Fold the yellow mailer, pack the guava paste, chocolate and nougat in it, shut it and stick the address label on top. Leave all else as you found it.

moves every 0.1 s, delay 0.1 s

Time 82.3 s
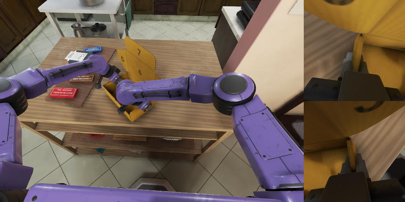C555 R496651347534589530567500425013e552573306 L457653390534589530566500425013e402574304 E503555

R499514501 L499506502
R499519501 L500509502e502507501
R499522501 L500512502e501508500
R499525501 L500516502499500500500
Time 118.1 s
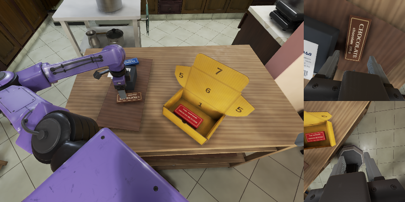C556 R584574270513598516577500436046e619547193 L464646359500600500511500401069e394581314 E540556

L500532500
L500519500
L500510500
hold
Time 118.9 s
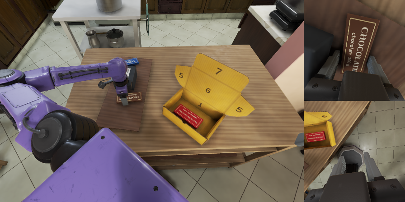C556 R584574270513598516577500436046e619547193 L464656359500600500511500401069e395580316 E540556

hold
L500500500500500500495
hold
L500500500500500500495
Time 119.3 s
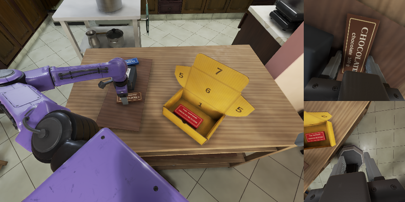C556 R584574270513598516577500436046e619547193 L464656359500600500511500401059e396580316 E540556

hold
L500500500500500500495
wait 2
L500499499
L500496499
L500489499
L501471500
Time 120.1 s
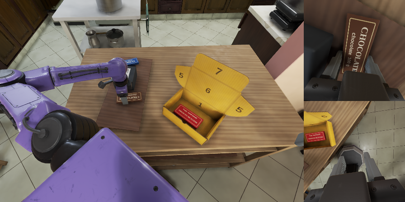C556 R584574270513598516577500436046e619547193 L464656359500600500511500401057e395580316 E540556

L504453499500502500500
L513443496500507500500
L525443492500512500500
L540457487500517500500
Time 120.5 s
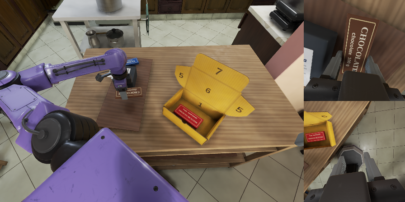C556 R585574270513598516577500436046e619547193 L466642358500600500508500400057e395580314 E540556

L553471483500519500500
L561486480500519500500
L565494478500519500500
L566498478500519500500
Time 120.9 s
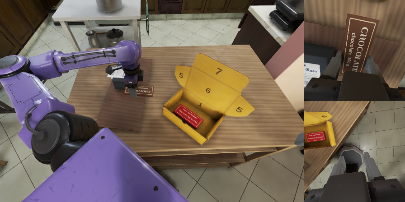C556 R584574270513598516577500436046e619547193 L482633353500600500488500401057e401575324 E540556

L566500477500520500500
L566500477499520499500e559479537
L567501478499519499500e564483533
L567501478499519499500
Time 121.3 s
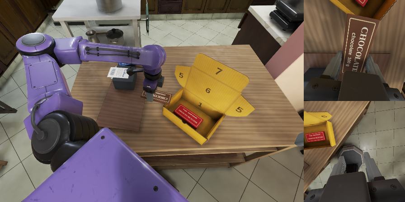C556 R584574270513598516577500436046e619547193 L503633346499600500467500406057e418567338 E540556

L568501478500519499500
L568500477500520499500
L567500477500520499500
L567500478500520499500e570496506
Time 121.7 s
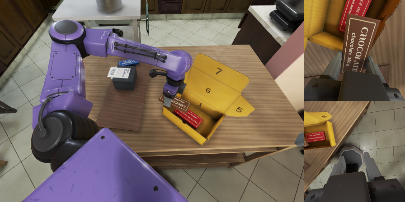C556 R584574270513598516577500436046e619547193 L524633339499600500448499415057e440562346 E540556

L564500479500518499500e564501502
L547501484500513499500
hold
L511500497
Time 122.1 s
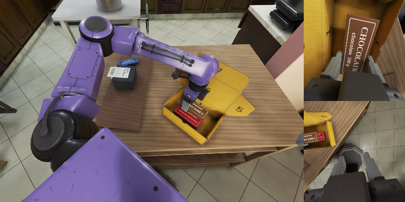C556 R584574270513598516577500436046e618547193 L542633333499600500433499426057e460560347 E540556

hold
hold
hold
L501519500
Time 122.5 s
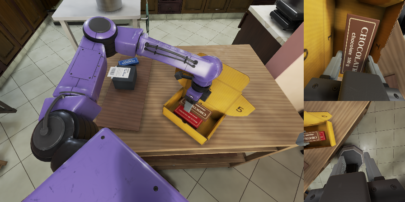C556 R584574270513598516577500436046e619547193 L544633333500600500432500427057e463561347 E540556

L501537500
L500547499500501500500e508524502
L500545500
L500536500
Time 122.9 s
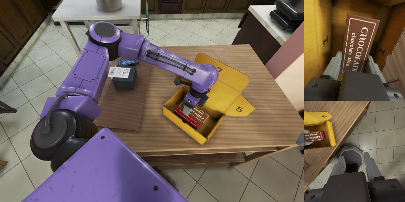C556 R584574270513598516577500436046e618547193 L544643333499600500432500427057e465564348 E540556

L500526499500500499500
L500516499
L499510499500500500513
L500505500500500500500
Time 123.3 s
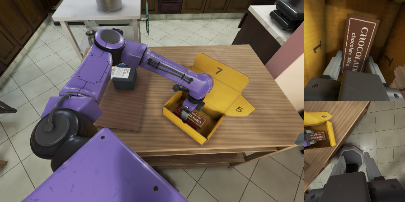C556 R584574270513598516577500436046e618547193 L544652333500600500432500427070e466570348 E540556

hold
hold
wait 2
L499476500
L498454502e489479500
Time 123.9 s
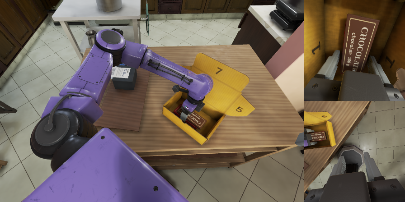C556 R584574270513598516577500436046e618547193 L544653333500600500432500427070e466570348 E540556

L491439509500499499500e477473500
L480443517500497499500e466478500
L467459530500492497500e453485499
L455477541500487496494e440496497
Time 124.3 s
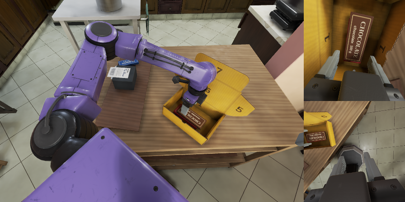C556 R584574270513598516577500436046e618547193 L542638335501600500432501426070e461563348 E540556

L448491548500484494500e434506494
L445497551501482494500e433512490
L444500551501481494500
L444500551501481494500
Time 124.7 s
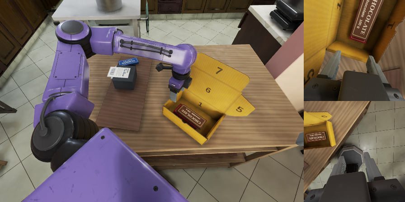C556 R584574270513598516577500436046e619547193 L528632349507600501445504417064e441563346 E540556

L444500552501481494500
L446500553501482494500
L448500556501482494500
L451500559501481494500
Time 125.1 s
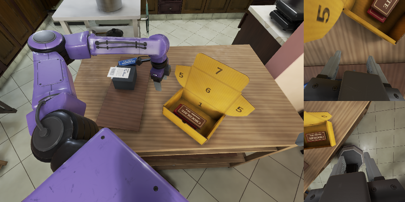C556 R584574270513598516577500436046e619547193 L510632365513599504463508407064e423567340 E540556

L453500560501481493500
L455500561501481493500
L455500561502481493500
L455500562502481494500
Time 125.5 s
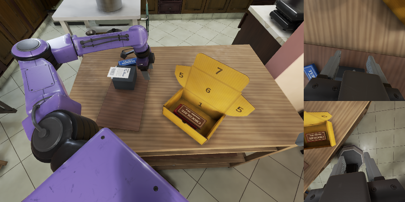C556 R584574270513598516577500436046e619547193 L495632384520598508484511402064e414570335 E540556

L455500562502481494500
L455499562501481494500
L456499562501481493500
L456499562502481493500e509502508
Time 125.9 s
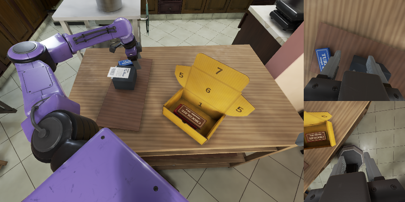C556 R584574270513598516577500436046e619547193 L481632404524596513505512401064e412571334 E540556

L456500562502482493500
L458500558502483494500
L470499543501487496500
L484499524
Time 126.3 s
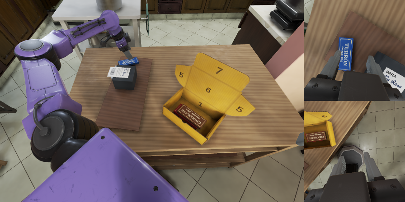C556 R584574270513598516577500436046e619547193 L467632423528594519526512404064e416570337 E540556

hold
L499499502501499500500
hold
hold
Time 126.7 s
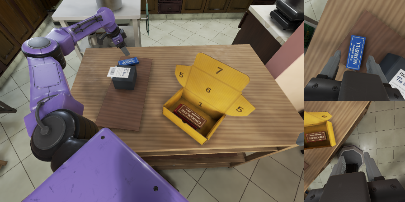C556 R584574270513598516577500436046e618547193 L462631429529593522532512406064e419570338 E540556

L501519501
L502538501
L502552500
L501553500
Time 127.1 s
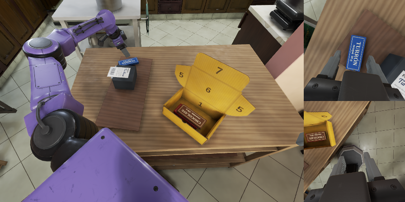C556 R584573270513598516577500436046e619547193 L463636429529593522532512406064e420571339 E540556

L500544500
L500532500
L499519499
L500510499
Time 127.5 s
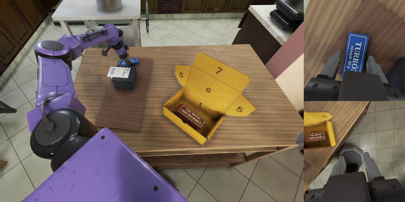C556 R584573270513598516577500436046e618547193 L463651429529593522532512406064e423574341 E540556

hold
hold
hold
L500500500500500500495
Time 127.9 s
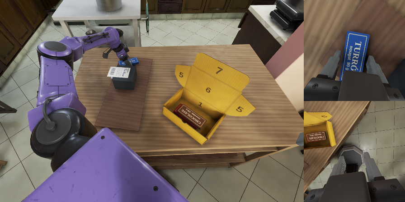C556 R584573270513598516577500436046e618547193 L463653429529593522532512406064e424575341 E540556

hold
L500500500500500500495
hold
L500500500500500500495
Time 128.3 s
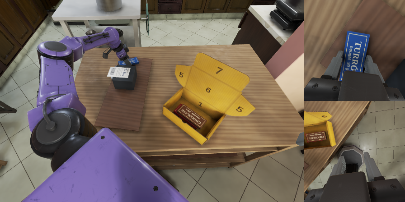C556 R584573270513598516577500436046e618547193 L463653429529593522532512406054e424575341 E540556

hold
L500499500
L500496500
L500489500500500500495
L500470500
